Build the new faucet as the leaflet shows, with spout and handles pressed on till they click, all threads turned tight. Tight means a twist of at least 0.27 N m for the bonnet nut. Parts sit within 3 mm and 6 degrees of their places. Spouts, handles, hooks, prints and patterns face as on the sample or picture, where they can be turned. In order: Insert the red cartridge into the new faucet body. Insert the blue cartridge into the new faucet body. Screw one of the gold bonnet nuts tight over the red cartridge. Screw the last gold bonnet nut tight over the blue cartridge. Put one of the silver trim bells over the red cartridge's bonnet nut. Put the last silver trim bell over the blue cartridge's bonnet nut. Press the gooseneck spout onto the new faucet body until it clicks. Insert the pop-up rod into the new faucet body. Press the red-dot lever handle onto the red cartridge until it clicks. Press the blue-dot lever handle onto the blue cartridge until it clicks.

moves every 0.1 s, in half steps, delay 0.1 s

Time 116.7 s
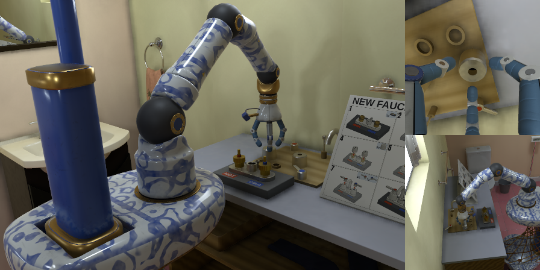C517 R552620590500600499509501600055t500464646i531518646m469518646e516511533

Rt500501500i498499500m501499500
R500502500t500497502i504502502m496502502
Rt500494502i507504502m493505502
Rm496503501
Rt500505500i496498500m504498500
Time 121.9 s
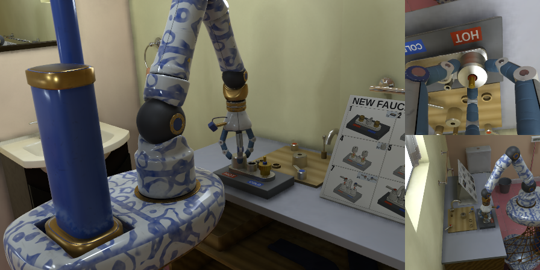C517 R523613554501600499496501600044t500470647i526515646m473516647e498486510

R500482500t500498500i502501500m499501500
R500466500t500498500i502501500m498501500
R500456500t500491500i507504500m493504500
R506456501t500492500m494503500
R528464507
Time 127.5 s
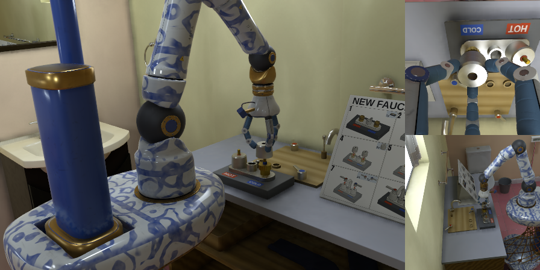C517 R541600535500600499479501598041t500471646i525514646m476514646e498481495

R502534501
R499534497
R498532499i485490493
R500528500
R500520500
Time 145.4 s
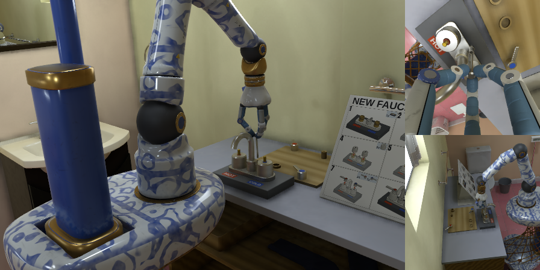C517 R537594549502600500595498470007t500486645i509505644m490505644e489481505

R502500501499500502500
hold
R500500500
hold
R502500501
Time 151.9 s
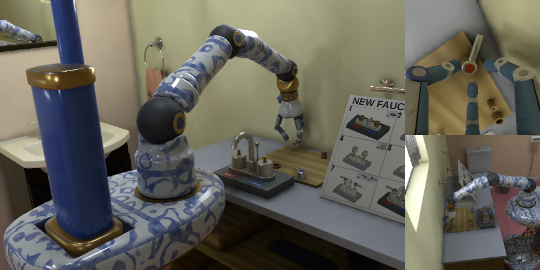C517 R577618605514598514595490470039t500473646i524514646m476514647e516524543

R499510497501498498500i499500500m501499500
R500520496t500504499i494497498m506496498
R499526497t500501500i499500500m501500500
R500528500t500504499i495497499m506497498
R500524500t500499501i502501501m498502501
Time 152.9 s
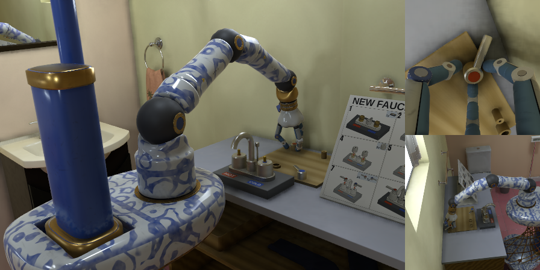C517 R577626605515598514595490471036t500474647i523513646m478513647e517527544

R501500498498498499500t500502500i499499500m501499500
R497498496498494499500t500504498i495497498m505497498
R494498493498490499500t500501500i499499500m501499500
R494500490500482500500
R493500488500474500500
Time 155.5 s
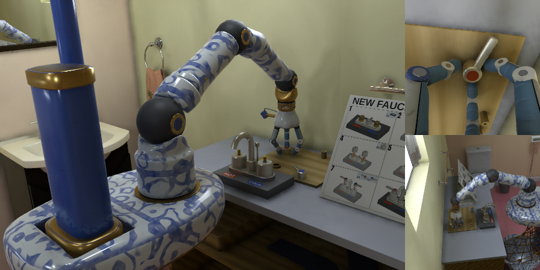C517 R569626595504600502596496527040t500472647i524514647m476514646e520523539

R496500505472518493500
R497502505469508494500
R499502506469502494500
R500502504472500493500
R499502502482500496500
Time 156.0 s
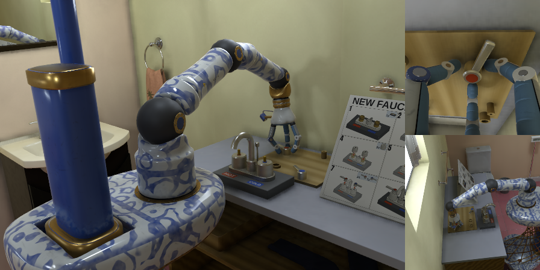C517 R569626596509597478597496522040t500472647i524514647m476514646e516538549

hold
hold
hold
Rt500503500i498499500m502499500
Rt500506500i497497500m504498500
hold
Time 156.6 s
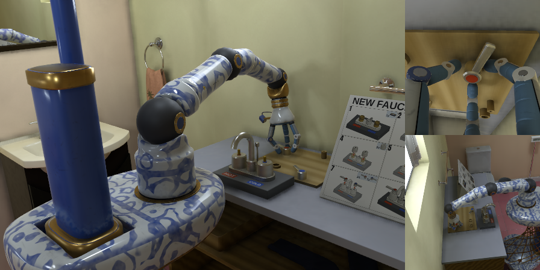C517 R568626596509596475597497522035t500475647i522513646m477513646e516540550

Rt500505500i497498500m504498500
Rt500505500i497498500m504497500
Rt500505500i496498500m504497500
Rt500506500m504497500
Rt500500499i499499501m500500499
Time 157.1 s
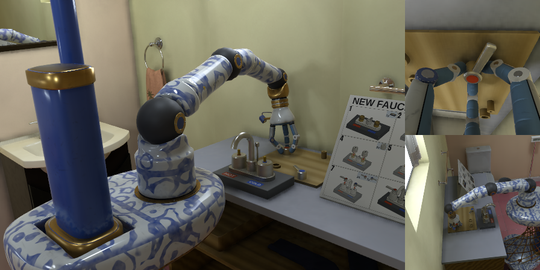C517 R568626596509596475597497522025t500482647i518511647m482511647e516541550

Rt500513493i485491492m517490491
Rt500525484i470482478m531482477
R498498499t500534477i461478465m539477466
R492486494t500531480i464479469m535480471
R483470485500496500500t500525486i469482477m528484480
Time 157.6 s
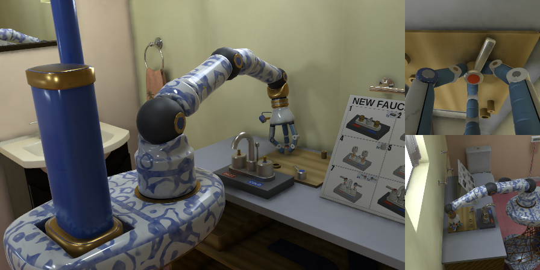C517 R568625596509596475597497522019t500484645i517510646m485509644e515538549

R462456464500492500500t500524486
R442448446500488500500
R428446433500484500500t500527483i466480472m531482476
R422448426500480500500t500530480i463479467m534480472
R419448424499478502500t500531479i461478465m535479470
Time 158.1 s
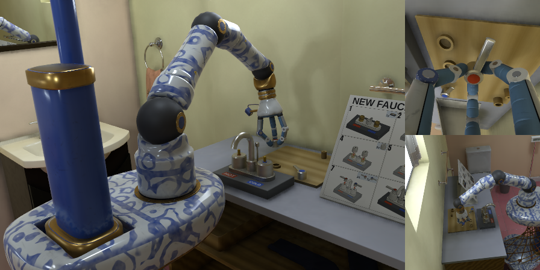C517 R550611579513597478593496537019t500484645i517510646m485509645e502509540

R417450423497476501500
R417456423497476501500
R419460424497478501500
R422468427497482501500
R433480437497488501500
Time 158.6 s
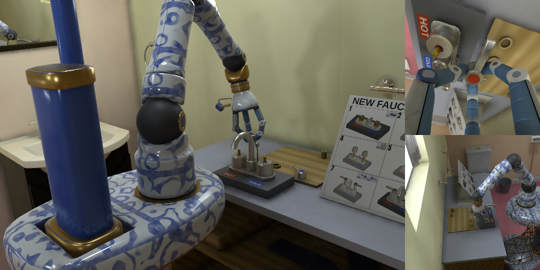C517 R529600559518597481584495554019t500484645i517510646m485509644e487487519

R453498455496492503500
R471510473
R487510490497498501500
hold
Ri462477464m536480471
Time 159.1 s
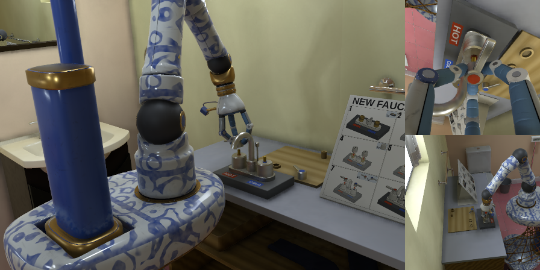C517 R523602554518596480582497557019t500484645i517510646m485509644e484484515

hold
hold
R501500498508502506500
R503502495516504512500
R503504493517504515500
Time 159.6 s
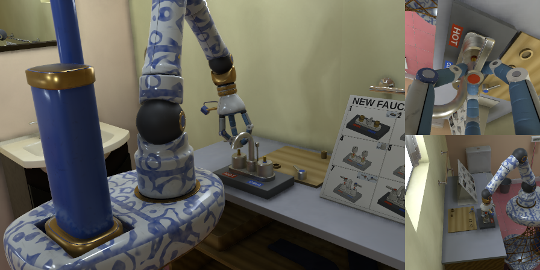C517 R523602554513598485583497556019t500484645i517509646m486509645e485484512

R503506495517504515500
R502506496511502510500
R501508498
R498510499
R500510500
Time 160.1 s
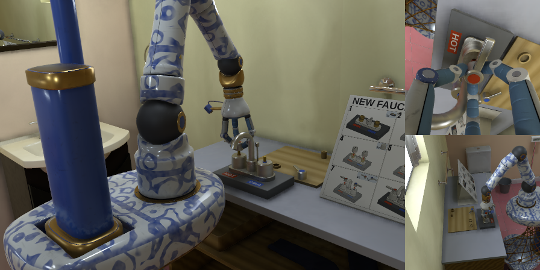C517 R523604553506600493584499554019t500484645i517509646m486509645e488483510

R500508500
R500508500
R500510500t501531479i461477463m535480472
R500510500
R500508500
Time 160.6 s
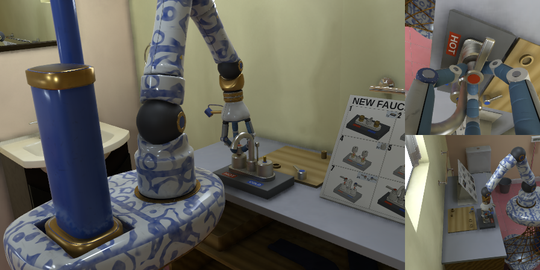C517 R523607553506600493584499554019t500484645i517509646m485509645e488484512

R500508500
R500510500
R500514500
R500516500
R500520500t500531479i462478468m536479469
R500524500
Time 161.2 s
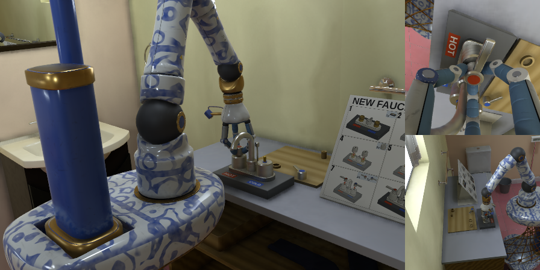C517 R523608553506600493584499554019t500484645i517510645m485509644e489484513

R500528500
hold
R501500503500500500500
hold
R502504501
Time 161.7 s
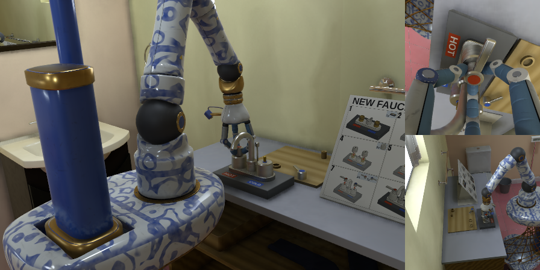C517 R523608553506600493584498554019t500484645i517510646m485509644e488484512

hold
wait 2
R500502500
R500500500
R500498500
hold
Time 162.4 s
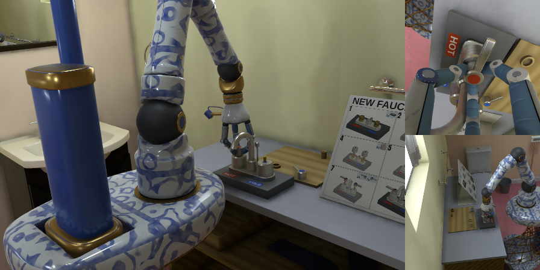C517 R523608553506600494584498554019t500484645i517510646m485509644e488484512

hold
R500502500t500517491i478487486m521488487
R500504500t500499500i499500500m501500500
R499504502495500497500i501500500m499500500
R498502504490500493500t500499500i501500500m499500500
R498498504489500490500t500499500i501501500m499500500
R496494503488500488500t500498500i502501500m499501500
R496488505487500490500t500492500i506503500m495503500
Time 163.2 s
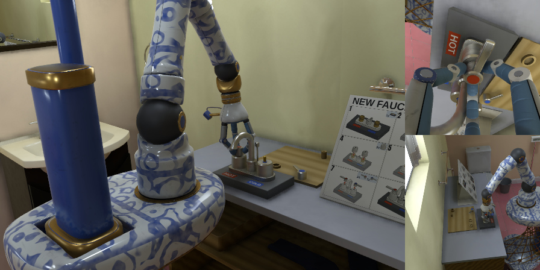C517 R523608553511599487584497554025t500481646i519511646m482510646e486485515

R496478505491500491500t500491500i505503500m493504500
R497470501495502496500t500494501m493504501
R501462498i501501500m497502501
R507448499500510500500t500499501m500500501
R515440496501520498500
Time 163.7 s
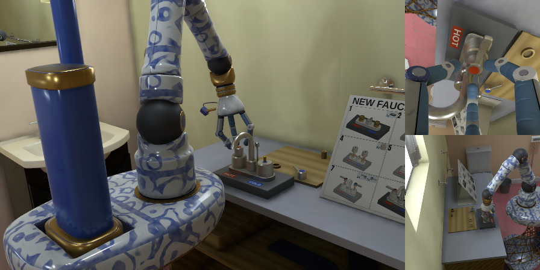C517 R523600554516597482585496553040t500473646i524514646m475515646e483483512

R531444490504528497500
R548454487504532497500
R569472484502542496500
R589490480503554495500
R602516477504564491500
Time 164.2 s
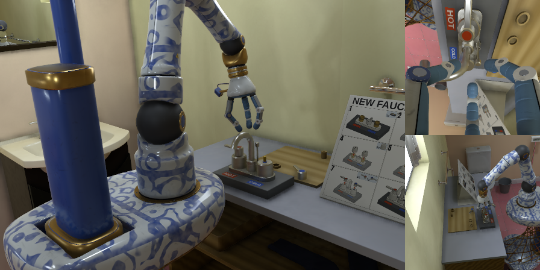C517 R536588551512597480597492523040t500472647i524514646m476514647e487483510

R610538474505574489500
R604560476503576488500
R597578477502574487500
R575592482501564489500
R555598486501554489500
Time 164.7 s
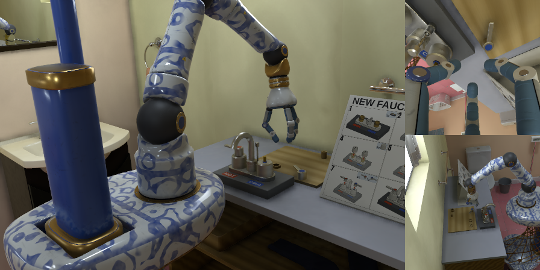C517 R563602544506597475589483457040t500472647i524514646m476514647e503497526

R533582491502538492500
R514558498503522495500
R503532499502510496500
hold
hold
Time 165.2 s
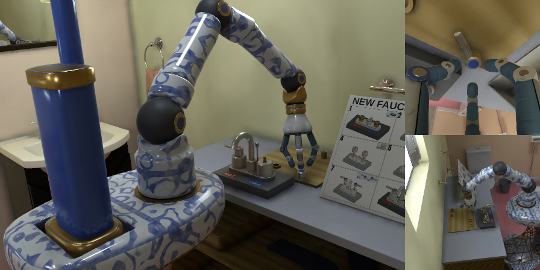C517 R569619542504597475574480436040t500472647i524514646m476514647e509505533

hold
R504514502
R506528501499500497500
R504530500
R500526500
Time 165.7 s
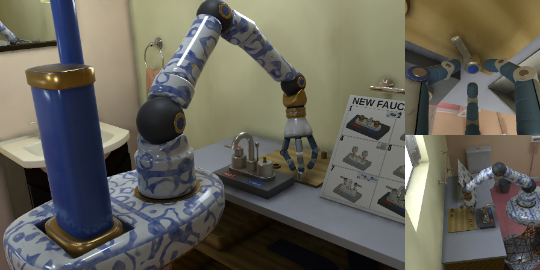C517 R570622542505596474574479436040t500472647i524514646m476514647e510508535

R500516500
hold
hold
hold
Rt500505500i496498500m505497500
hold
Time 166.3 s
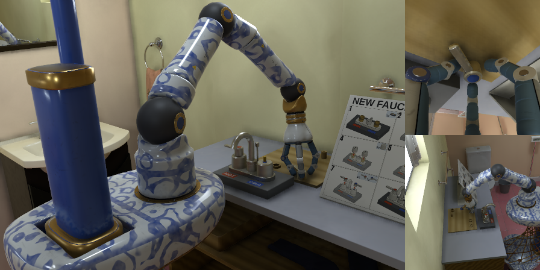C517 R570625542506596474574479436038t500473647i524514646m477514647e510509535

Rt500506500m505497500
Rt500505500i496498500m505497500
Rt500505500i496498501m505497500
Rt500505500m505497500
Rt500500499i496497500m500500499
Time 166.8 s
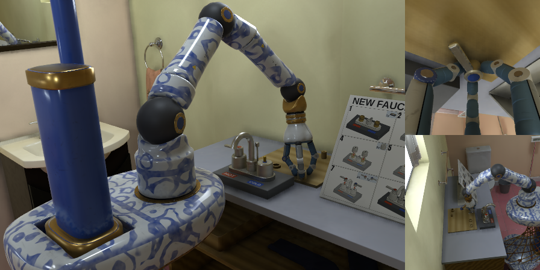C517 R570625542506596474574479436025t500481647i519511647m483510648e510509535

Rt500508496i491494495m510494494
Rt500521488i475485483m526484482
Rt500526485i470483478m532482477
R498490499501488503500t500525486m530483479
R496470498504468511500
